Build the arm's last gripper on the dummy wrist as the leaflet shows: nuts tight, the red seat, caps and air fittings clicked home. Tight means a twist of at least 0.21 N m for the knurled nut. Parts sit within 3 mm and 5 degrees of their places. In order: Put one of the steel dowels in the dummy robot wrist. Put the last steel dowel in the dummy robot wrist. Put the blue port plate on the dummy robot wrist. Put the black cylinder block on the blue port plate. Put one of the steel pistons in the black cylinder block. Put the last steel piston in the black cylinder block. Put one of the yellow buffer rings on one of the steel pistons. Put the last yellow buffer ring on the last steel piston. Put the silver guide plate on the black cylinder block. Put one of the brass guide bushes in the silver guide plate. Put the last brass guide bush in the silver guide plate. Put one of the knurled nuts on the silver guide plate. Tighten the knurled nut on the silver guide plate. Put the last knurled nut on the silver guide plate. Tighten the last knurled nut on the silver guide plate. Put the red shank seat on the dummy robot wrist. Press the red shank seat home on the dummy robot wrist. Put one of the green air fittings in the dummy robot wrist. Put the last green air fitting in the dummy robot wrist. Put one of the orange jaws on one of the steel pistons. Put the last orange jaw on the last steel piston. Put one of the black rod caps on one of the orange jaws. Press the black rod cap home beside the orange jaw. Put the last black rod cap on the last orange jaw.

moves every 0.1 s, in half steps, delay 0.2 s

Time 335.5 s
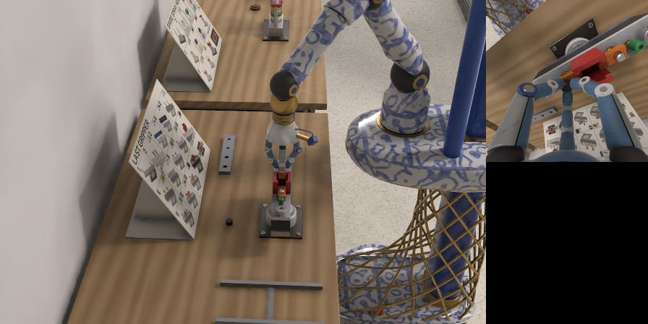C537 R524781622500600499410500456013t500486646i512507646m487509646e578674667

hold
hold
hold
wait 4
R502502500
R502506500
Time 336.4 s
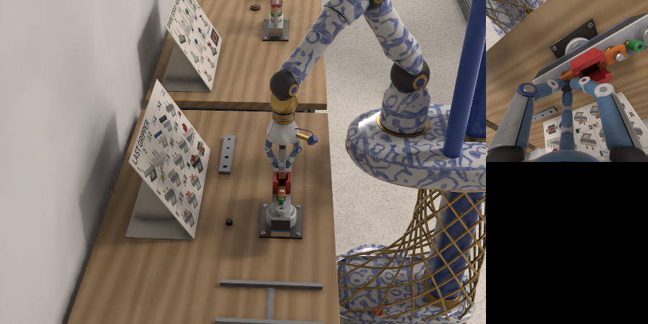C537 R524780622500600499410500456013t500486646i512507646m487508646e578674667

R500508500
R500508500
R500506500
R500506500
hold
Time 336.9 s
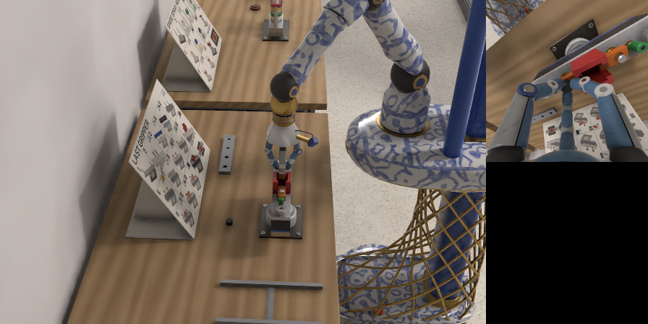C537 R524782622500600499410500456013t500486646i512507646m487508646e577675667

R500502502
R500500502
hold
R500500500
hold
Rm521484485
hold
Rt500514493i483491490m517488489
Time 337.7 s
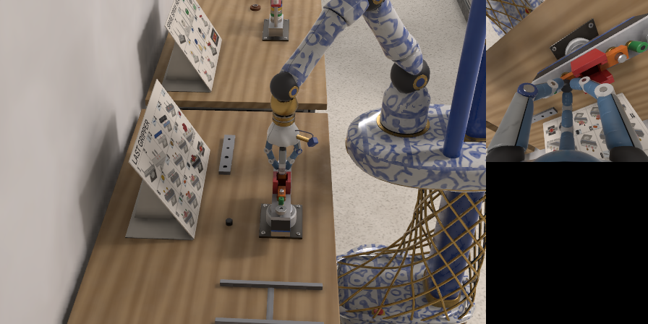C537 R524782622500600499410500456013t500485646i512507646m487508646e577675667

Rt500505498i494497497m506496497
Rt500499500i501500500m500501500
Rt500499500i501501500m499501500
Rt500498500i501501500m499501500
Rt500498500i501501500m498501500
Rt500497500i502501500m498501500
hold
Rm500500499
Ri502501500m500499500
Rm499500500
hold
Rt500499500
hold
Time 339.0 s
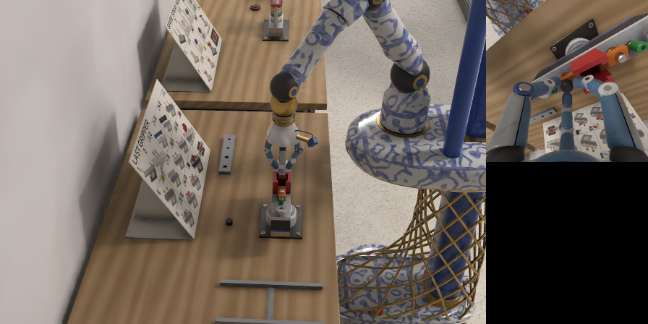C537 R524782622500600499410500456024t500480647i517510646m483510646e577675667

hold
R498478500500502500500t500495500i505503500m495502500
R492460498500504500500t500491500i508505500m492504500
R468462490500512500500
R437474480500520500500
R413490470500526500500i502501500
R403504467500528500500
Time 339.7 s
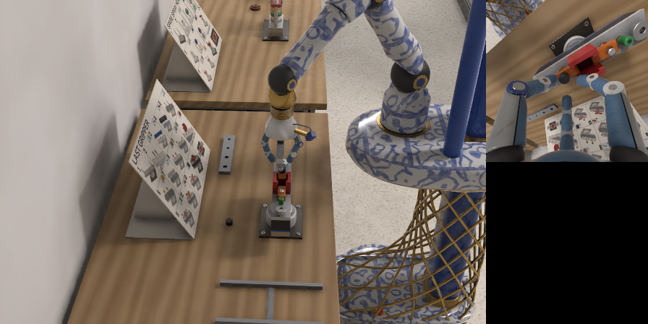C537 R521776621500600499409500460039t500472647i523514646m476513646e578674667

R401520467500530500500
R403536467500530502500
R417558471501530502500
R435580479501530502500
R460594488499528504500
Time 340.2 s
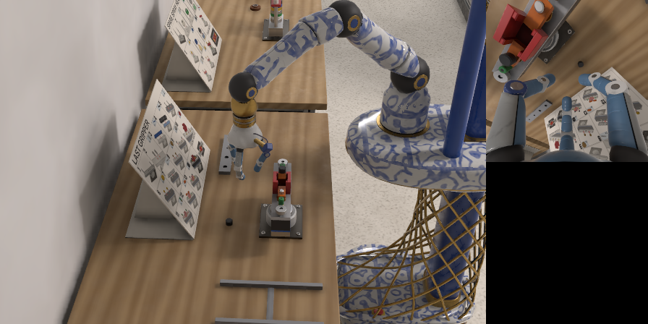C537 R497778613501600499401501484043t500470647i525515646m475514646e561691657

R479598493499522504500
R493586496499512504500
R498572500
R500552502
R502536500
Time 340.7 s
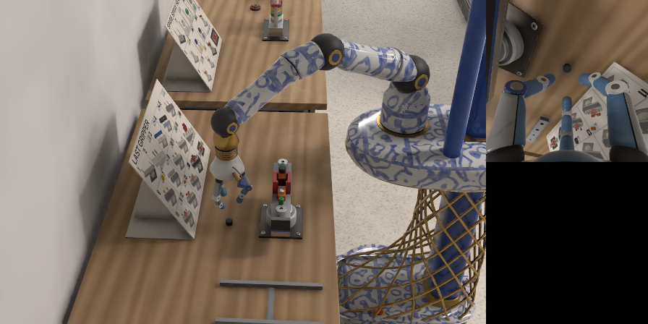C537 R487801609501600500400500506043t500470647i525515646m475514646e551709650

R500520500
hold
hold
hold
hold
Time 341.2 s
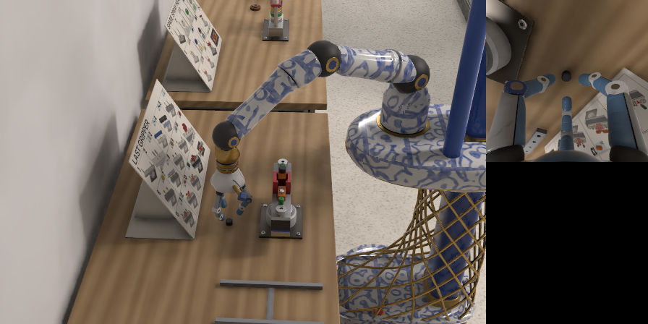C537 R487810610500600500400500506043t500470647i525515646m475514646e550713649

R502506500t500506500i496498500m504498500
R502516500
R502524500t500506500i496497500
R502528499t500506500i496497500m504498500
R502526499t500506500i496497500m504498500
R502520500500502498500t500506500i496498500m504498500
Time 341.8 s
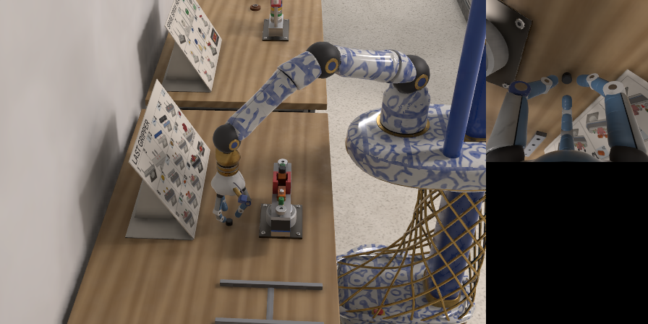C537 R487813610499600500400499506034t500476647i522513646m478513646e549714649

R500514500t500506500i496498500m504498500
R500508500500500500500t500506500i496498500m504498500
Rt500506500i496498500m504498500
Rt500506500i496498500m504498500
Rt500504498i495497498m504497498
